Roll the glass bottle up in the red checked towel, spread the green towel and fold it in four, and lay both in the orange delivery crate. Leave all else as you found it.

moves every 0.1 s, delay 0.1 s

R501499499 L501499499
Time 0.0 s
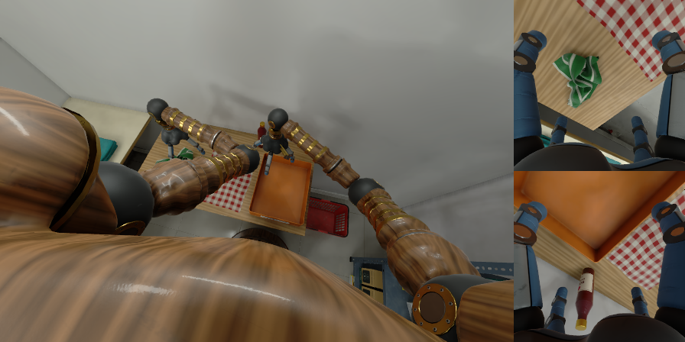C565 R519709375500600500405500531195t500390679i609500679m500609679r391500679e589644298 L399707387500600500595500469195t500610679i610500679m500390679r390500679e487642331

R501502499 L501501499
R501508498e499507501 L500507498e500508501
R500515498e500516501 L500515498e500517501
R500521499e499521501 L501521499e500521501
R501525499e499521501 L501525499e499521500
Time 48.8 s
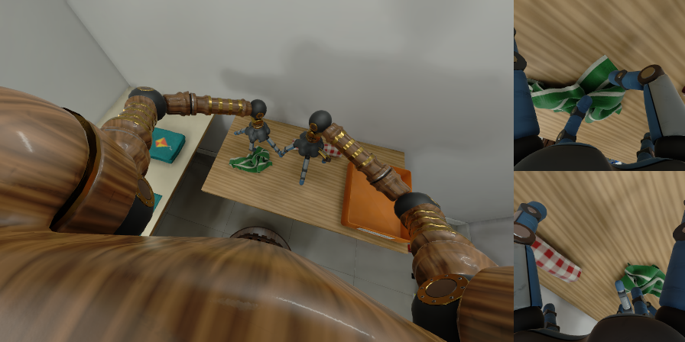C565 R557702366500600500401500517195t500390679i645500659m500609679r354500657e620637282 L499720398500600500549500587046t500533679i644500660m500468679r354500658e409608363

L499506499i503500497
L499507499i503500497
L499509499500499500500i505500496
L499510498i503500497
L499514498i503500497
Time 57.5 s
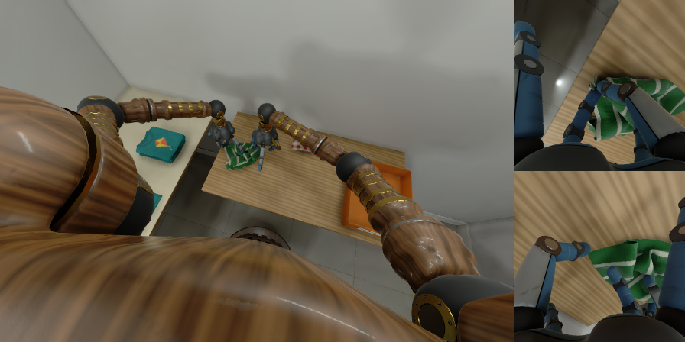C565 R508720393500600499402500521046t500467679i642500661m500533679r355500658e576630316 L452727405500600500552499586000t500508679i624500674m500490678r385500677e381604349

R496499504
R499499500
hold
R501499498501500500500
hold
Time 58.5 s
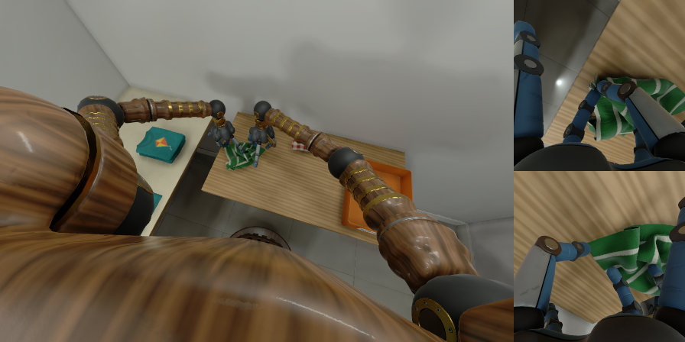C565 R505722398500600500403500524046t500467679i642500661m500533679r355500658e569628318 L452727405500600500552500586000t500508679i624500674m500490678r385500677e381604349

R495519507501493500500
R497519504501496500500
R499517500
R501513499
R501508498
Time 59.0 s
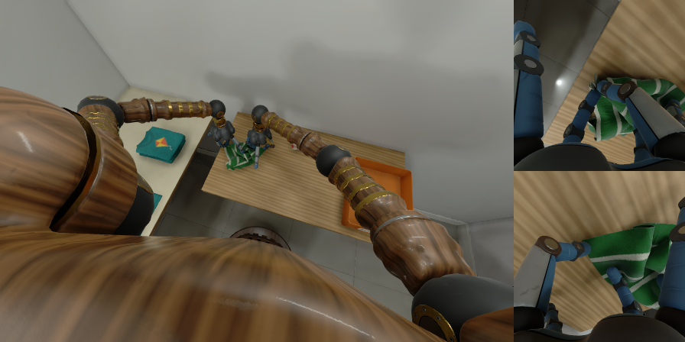C565 R502732401500600500401500515046t500467679i642500661m500533679r355500658e560627320 L453727405500600500552500586000t500508679i624500674m500490678r385500677e381604349

R501504498
hold
Rt500500501m500501500
hold
hold
Rt500499501
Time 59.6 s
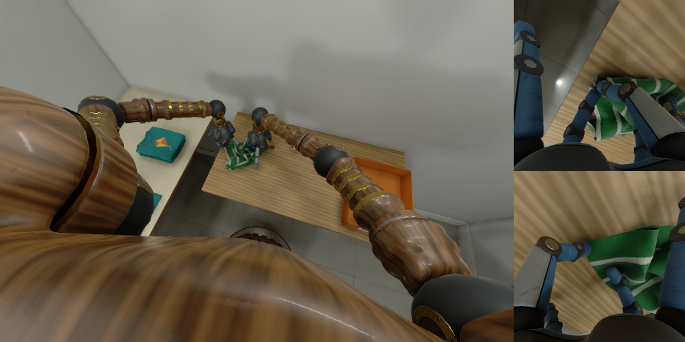C565 R502734402500600501401500515044t500468678i642500661m500533678r355500658e558628320 L453727406500600500552500586000t500508679i624500674m500490678r385500677e381604350

R501503497499499500500t500501501i504500497m500499501
Rt500504501m500496501
hold
Rt500505500m500496500
Rt500505500m500495500
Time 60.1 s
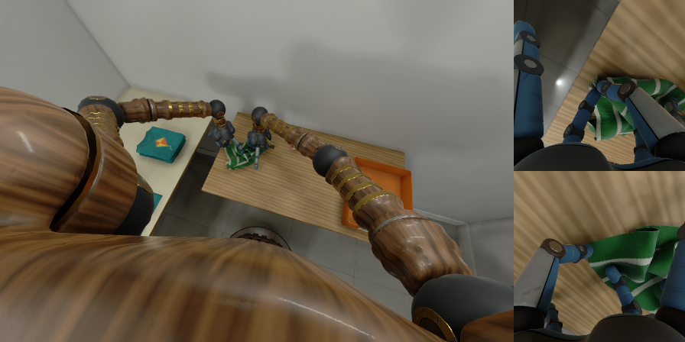C565 R502734402500600500401500514037t500473679i645500658m500529679r355500658e557627320 L453727406500600500552500586000t500508679i624500674m500490678r385500677e381604350

Rt500505500
Rt500504501m500496501
Rt500504501m500496501
Rt500504501m500496501
Rt500504500m500496500
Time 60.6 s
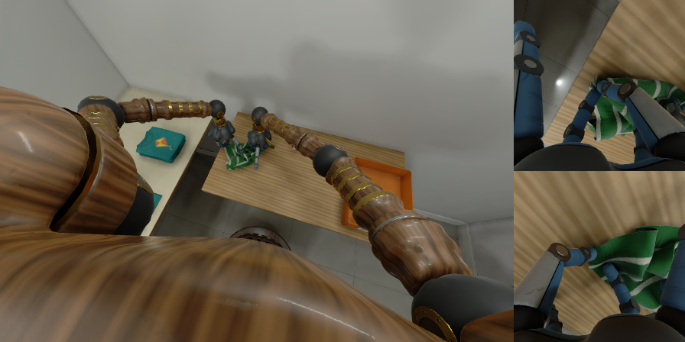C565 R502734402500600500401500514022t500481679i646500658m500522679r355500658e557627320 L453727406500600500552500586000t500508679i624500674m500490678r385500677e381604349

Rt500504500m500496500
Rt500504500m500496500
Rt500503501m500497501
Rt500503501m500497501
Rt500503501m500497501
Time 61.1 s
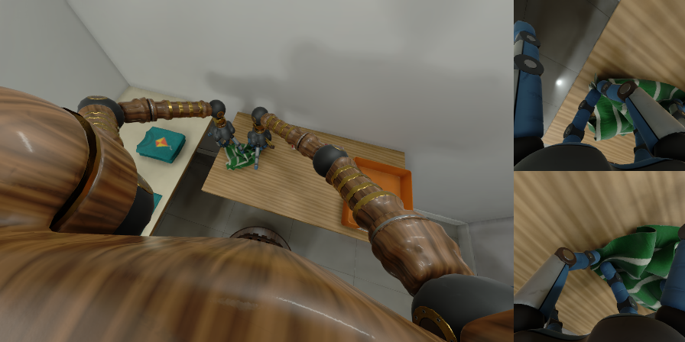C565 R502734402500600500401500514008t500488678i646500658m500516678r355500658e557627320 L453727406500600500552500586000t500508679i624500674m500490678r385500677e381604349

Rt500504501m500496501
Rt500504500m500496500
Rt500504500m500496500
Rt500505497i499500501m500493496
Rt500515491i495500504m500479487r503500502
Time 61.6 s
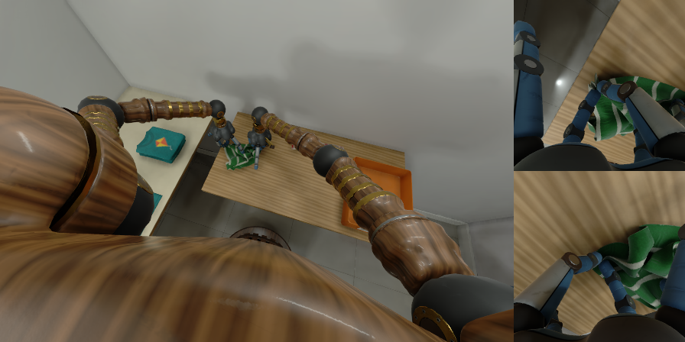C565 R502734402500600500401500514000t500492679i646500658m500512679r355500658e558627320 L453727406500600500552500586000t500508679i624500674m500490678r385500677e381604350

Rt500524484i493500506m500467476r507500506
Rt500526482i492500506m500464473r510500508
Ri492500506r508500506
Ri492500506r506500504
Ri492500505r503500502
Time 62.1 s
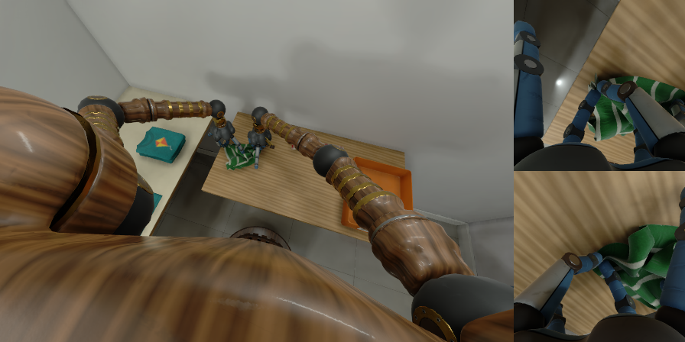C565 R502734402500600500401500514000t500493679i636500665m500512679r369500670e557627320 L453727406500600500552500586000t500508679i624500674m500490678r385500677e381604350

Ri492500505
Ri492500505r498500499
R501503497i492500505
R501499497i491500505
R501495497i492500504
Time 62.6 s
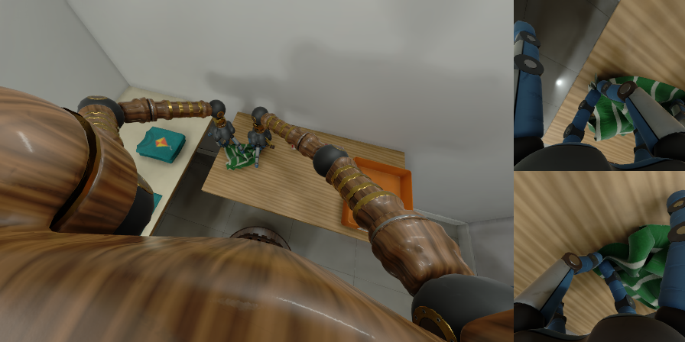C565 R502734402500600500401500514000t500493679i625500673m500512679r371500671e558627320 L453727406500600500552500586000t500508679i624500674m500490678r385500677e381604349

R501488498i494500503
R501482498i495500502e507493504
R501483497
R501488498
R501494498
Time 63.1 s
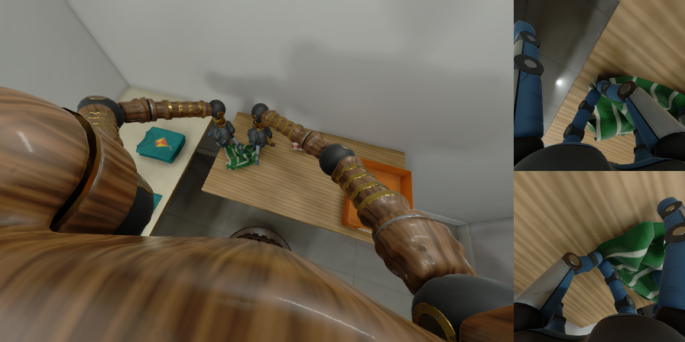C565 R502727401500600500401500514000t500493679i616500677m500512679r371500671e562626320 L453727405500600500552500586000t500508679i624500674m500490678r385500677e381604349

hold
hold
hold
hold
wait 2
R501493496 L500493497
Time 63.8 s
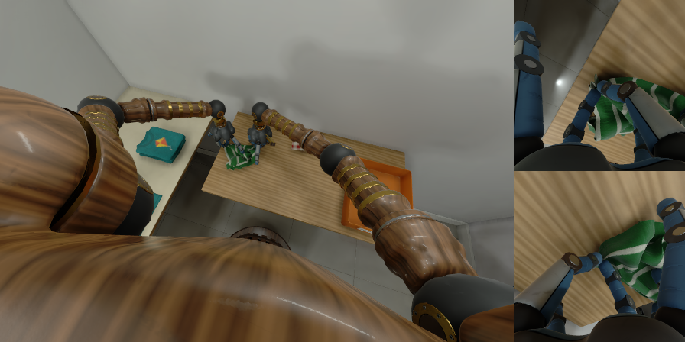C565 R503727401500600500401500514000t500493679i615500677m500512679r371500671e563626320 L453727405500600500552500586000t500508679i624500674m500490678r385500677e381604349

R501485493 L499485495
R501476490 L497475492
R502468486 L496468488
R502463481500499500500 L495463485e486478498
R501461477 L496462483
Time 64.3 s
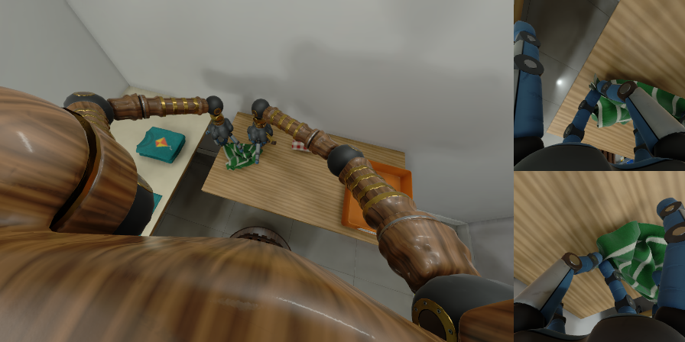C565 R503717397500600500401500514000t500493679i615500677m500512679r371500671e571627319 L451717402500600501552499586000t500508679i624500674m500490678r385500677e375598347

R499459474499499500500e519497499 L496462482499499500500
R499459471499498500500e517496500 L495462480
R499459470 L495462479
R498460469499499499500 L496462479
R498460469499498499500 L496462479499499501500
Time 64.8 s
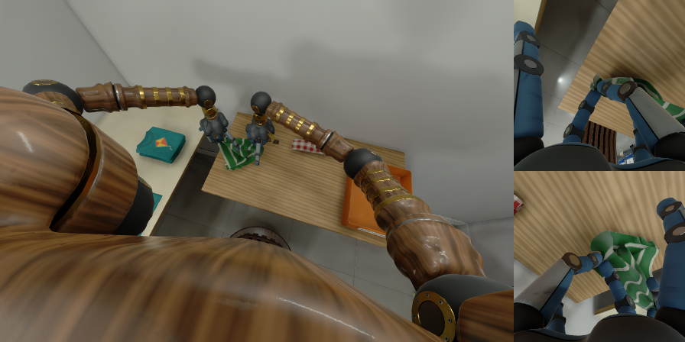C565 R502695383499600501401499512000t500493679i615500677m500512679r371500671e584627316 L448696392500600501551499586000t500508679i624500674m500490678r385500677e365585343

R498459470e509491504 L495462479
R498459470498498500500e514478512 L495463478499499500500
R498460469e518463520 L495464478
R497463466499498500500e519455522 L495466476
R497466463e516454520 L496468474499499500500
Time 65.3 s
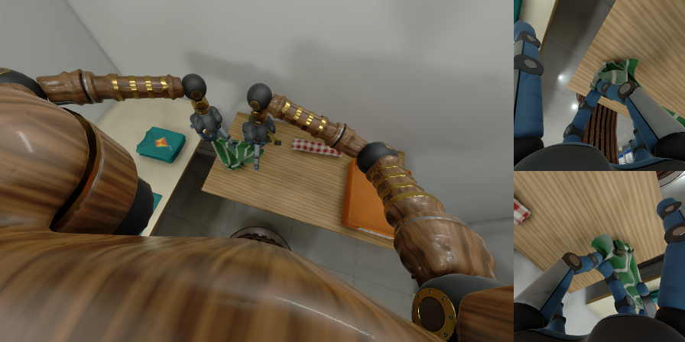C565 R500672367500600501400500509000t500493679i615500677m500512679r371500671e592619320 L445675381500600501550499587000t500508679i624500674m500490678r385500677e356573336

R496468460498498499500e510458518 L496471473
R495469459498498499500e505462516 L496473471499499501500
R494470458498498500500e503460515 L496474471
R494471458498498500500e500468512 L496474471500499501500
R495471460498498500500e496470511 L497475472500499500500
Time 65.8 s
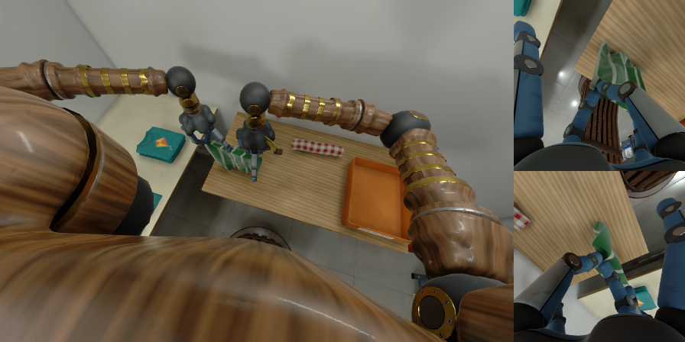C565 R496655345500600502400500505000t500493679i615500677m500512679r371500671e599596329 L443659366500600500548500587000t500508679i624500674m500490678r385500677e349562328

R496474463498498500500e495468511 L497477475499499500500
R497480471498498499500e494478508 L497482481
R498487481 L498488488
R500494490 L498495495
R501498496499499500500 L499499500500499501500
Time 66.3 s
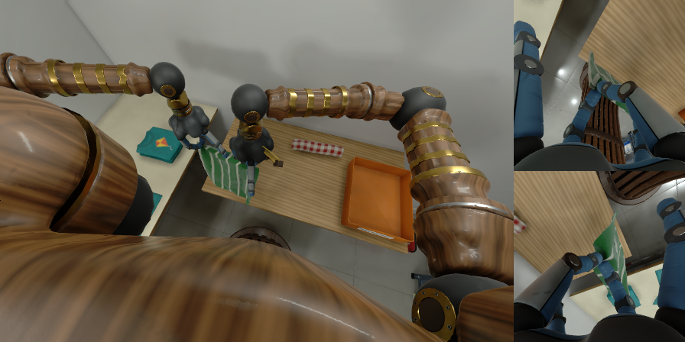C565 R494643329500600501400500502000t500493679i615500677m499512679r371500671e597584334 L442648354501600500548500588000t500508679i624500674m500490678r384499677e345556322

hold
hold
hold
hold
hold
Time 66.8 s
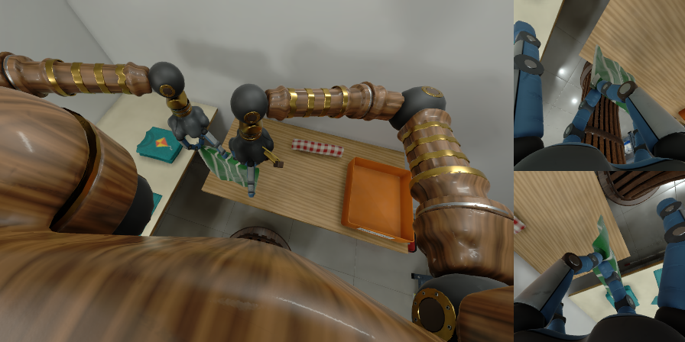C565 R493643329500600501400500502000t500493679i615500677m499512679r371500671e597584333 L442648354500600500547500588000t500508679i624500674m500490678r384499677e345555321

hold
hold
hold
hold
hold
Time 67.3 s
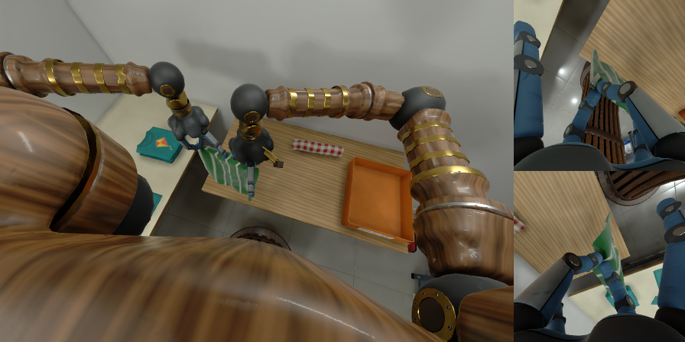C565 R493643329500600501400500502000t500493679i615500677m499512679r371500671e597584333 L442648354500600500547500588000t500508679i624500674m500490678r384499677e345555321

hold
hold
hold
hold
hold
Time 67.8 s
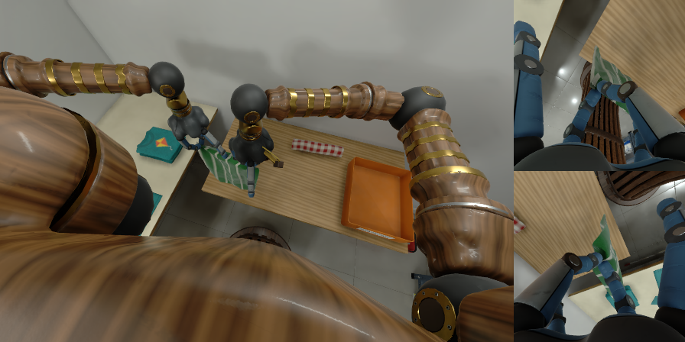C565 R493643329500600501400500502000t500493679i615500677m499512679r371500671e597584333 L442648354500600500547500588000t500508679i624500674m500490678r384499677e345555321

hold
hold
hold
hold
R502505499 L500505502
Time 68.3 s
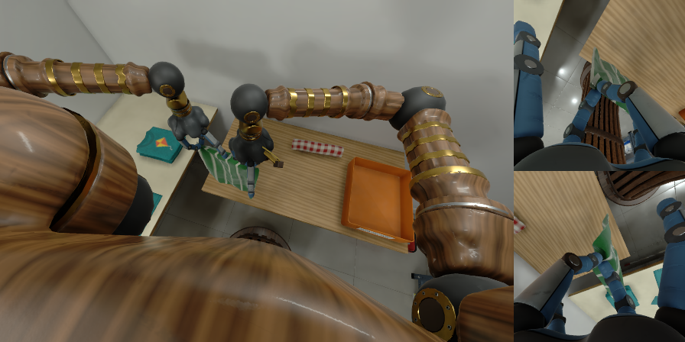C565 R493643329500600501400500502000t500493679i615500677m499512679r371500671e597584333 L442648354500600500547500588000t500508679i624500674m500490678r384499677e345555321

R503511501 L501512504
R504520504 L503520507
R506527508499500499500 L504527510
R507531511 L506531513
R508532513e507512494 L507532516
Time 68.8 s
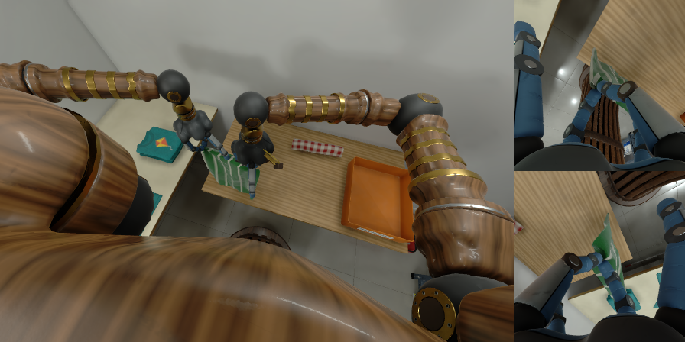C565 R495651331500600500400500502000t500493679i615500677m499512679r371500671e598589332 L443657356500600499547500588000t500508679i623500674m500490678r384499677e347561325

R511532517e509509494 L508532519
R513531522 L510530522
R514530524 L511529525
R515530525 L511529527
R515530526500500500500 L511529526
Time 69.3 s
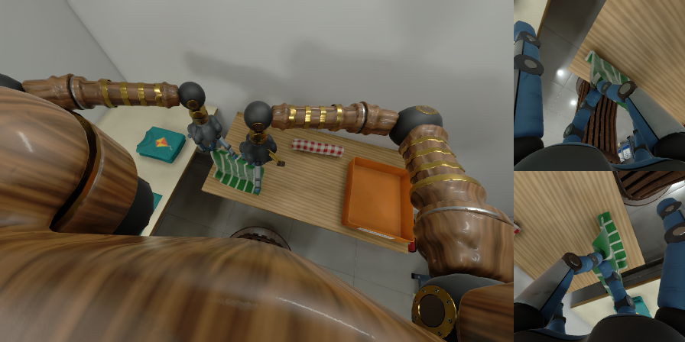C565 R500669342500600499400500502000t500493679i615500677m499512679r371500671e603595327 L448673367500600499547501588000t500508679i623500675m500490678r384499677e354573334

R515531525e504508495 L512529526
R515531526e502507496 L511529526
R515530526e501508496 L511529526
R515530526e500509496 L511529526
R515530526e498509497 L511529526
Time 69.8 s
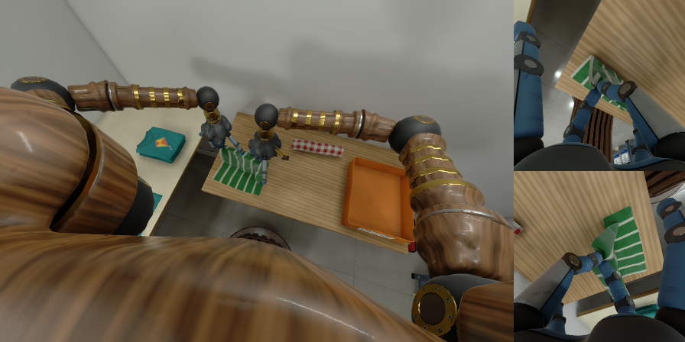C565 R507686357500600499400500502000t500493679i615500677m499512679r371500671e605600324 L455690381500600499547501588000t500508679i623500675m500490678r384499677e364584343

R516530526e496509498 L511529526
R516530526e494510498 L511529526
R516531526e492510499 L511529526
R515531526 L511529526
R515530527 L511529526
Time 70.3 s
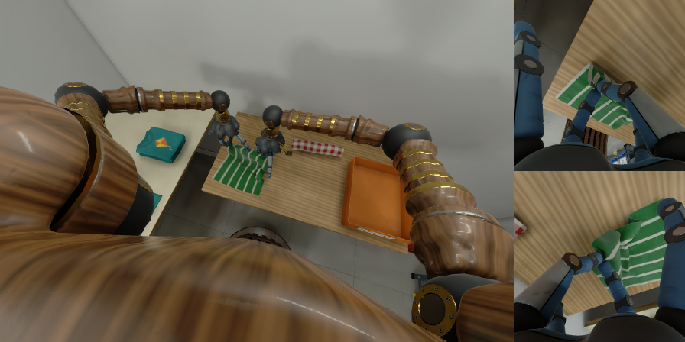C565 R514703371500600498400500502000t500493679i615500677m499512679r371500671e602606323 L462706395500600499547501588000t500508679i623500675m500490678r385499677e377594351

R516530526 L511529526
R516530526 L511528526e530515513
R516529525 L510528525
R514526523 L509525523
R514523521e482506503 L507521520
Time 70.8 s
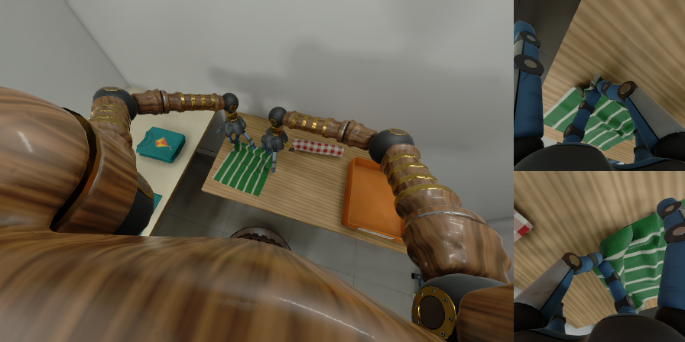C565 R521720386500600498400500502000t500493679i615500677m499512679r371500671e595612322 L468722409500600499547501588000t500508679i623500675m500490678r385500677e392603357

R512520517 L505516517
R511516514 L504513514
R510514512 L503510513
R511513511 L503509511
R509510508 L501507509
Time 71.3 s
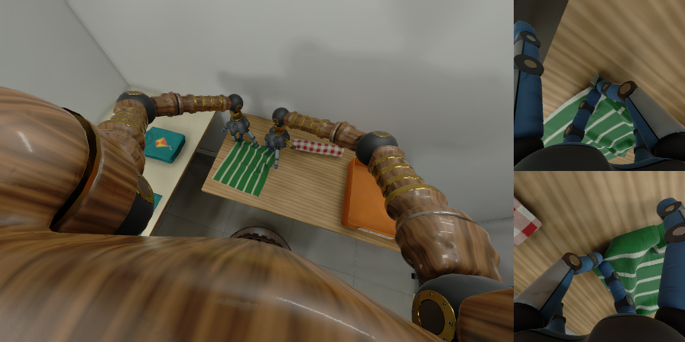C565 R526730396500600498400500502000t500493679i615500677m499512679r371500671e587615323 L473731418500600499547501588000t500508679i623500675m500490678r385500677e402609359

R507506505t500524483 L499505506t500474482
Rt500515488i508500496m501475482r496500497 L498502503t500484488m500523483r492500496
Rt500496497i517500491m501496494r489500492 Lt500506498i512500492m501501495r483500491
Rt500484501i526500484m501511500r490500492 Lt500517500i519500486m501485501r473500483
Rt500482501i520500487m502514501r491500493 Lt500519501m502481502
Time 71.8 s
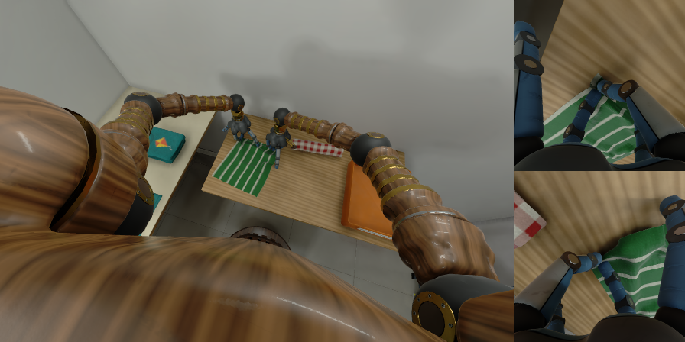C565 R528733398499600499400500502000t500492678i622500674m498511678r367500669e584617323 L474733421500600500547500588000t500510679i625500674m498490677r378500674e405611360

Rt500484502i515500489m501515504r495500496 Lt500515501i511500491m501481504r486500489
Rt500494500i508500493m500508502r493500495 Lt500506500i507500494m500491502r493500494
Rm500502501 Lt500500499m500498501
R501498499t500501500i502500498r495500496 L501498498t500499500
R502493498r496500496 L500492499
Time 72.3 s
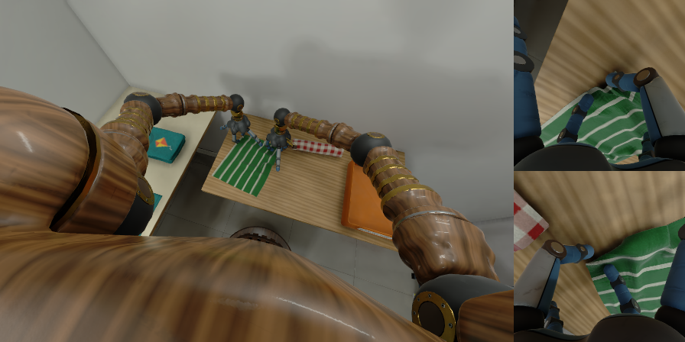C565 R529734398500600499400500502031t500474679i645500658m500525679r358500661e584616323 L473733421500600500547500588036t500528679i637500665m500472679r355500658e405610360

R502486497 L498485500i505500496
R502477494500501500500e512489503 L497477501
R501472488500503500500t500497500m500503500e518487502 L497472501t500502500i505500496m500498500
R496475478500506500500t500492500m500508500 L498475500t500507500i505500496m500493500
R490482466500509500500t500491500m500510500 L499482499t500507500i504500496
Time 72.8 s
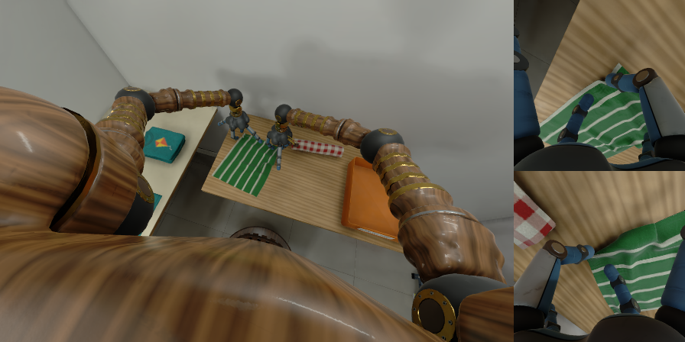C565 R529724396501600500400501504031t500475679i646500657m500525679r354500658e592612323 L472724421500600500547500588035t500528679i642500661m500473679r355500658e401605360

R485489458499511500500t500493500 L500489499500499500500m500494500e502494503
R482494455499512500500 L501494499500498500500i503500497
R478496458499512500500e504509493 L506496498500493500500i505500496
R475498463499510500500e496509497 L511497496500487500500i503500497
R472499470499508500500e490509499 L516498495500481500500i504500497
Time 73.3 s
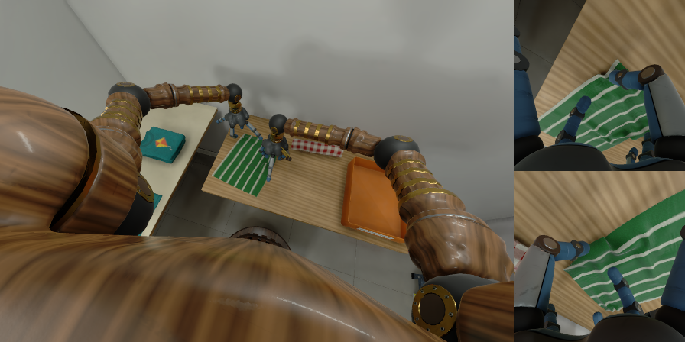C565 R520719375501600500403501525050t500465679i646500657m500535679r354500657e600614319 L472719422500600500542500591049t500534679i643500660m500465679r355500658e399603361

R469499473499507500500e484509501 L520499495500476500500i501500499
R468500475500506500500e481509502 L523500494500473500500
R468500476500505500500e480509502 L524500493500473500500
R468500477500505500500e479509502 L523500493500473500500
R468500477500506501500e479509501 L523499493500473500500i502500498
